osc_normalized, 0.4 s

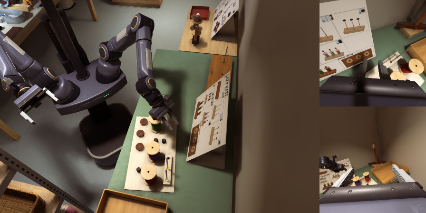R 432 -220 400, 94 32 -7, 32 -94 -9, 110. L 682 223 216, 65 18 -73, 26 -97 0, 31. Camera 1125 -69 1089, -52 28 -81, 54 84 -6

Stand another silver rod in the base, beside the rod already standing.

[-0.001, -0.002, 0.000, 0.000, 0.000, 0.000, -1.00, 0.312, -0.493, -0.037, -0.006, -0.006, -0.115, 0.44]
